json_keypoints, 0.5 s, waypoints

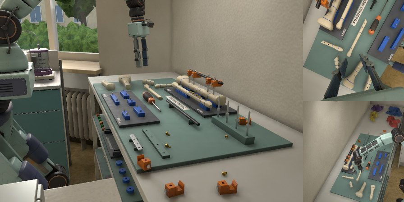R 578 181 149, 6 -12 -99, -76 -65 3, 48. Base. Camera 183 -1068 357, 32 90 -29, 94 -33 0
{"arm": {"points": [570.9, 195.1, 268.0, 604.1, 203.1, 148.0, 552.3, 158.7, 150.1]}, "base": [0.0, 0.0, 0.000]}

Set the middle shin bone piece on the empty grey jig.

{"arm": {"points": [634.1, 279.9, 209.6, 672.6, 282.0, 90.9, 615.4, 244.8, 91.3]}, "base": [0.0, 0.1, 0.000]}
